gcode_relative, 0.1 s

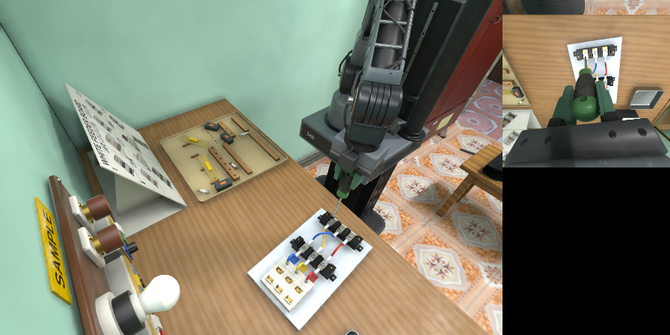R 372 235 1022, -1 0 -100, -16 99 0, 31. Base. Camera 796 447 1484, -41 -56 -72, -81 58 0

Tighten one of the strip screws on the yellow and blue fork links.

G91 G1 X-0.4 Y-0.2 Z-2.9 A0.0 B0.2 C-6.0 S21.7
